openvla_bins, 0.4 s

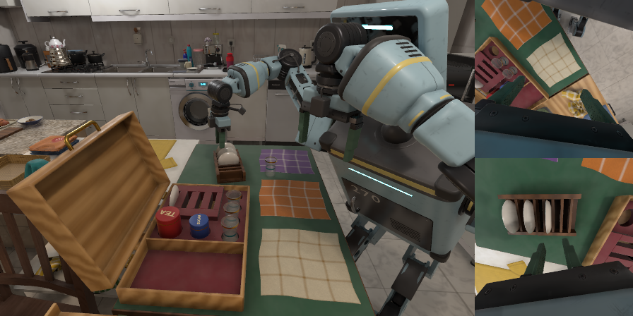R -68 -61 1054, -3 86 52, 37 49 -79, 33. L 192 -27 585, 1 89 46, 59 37 -72, 110. Base. Camera 1386, -1 -89 -46

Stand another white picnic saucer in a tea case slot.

148 132 148 117 161 141 77 128 128 128 128 128 128 255 128 128 128
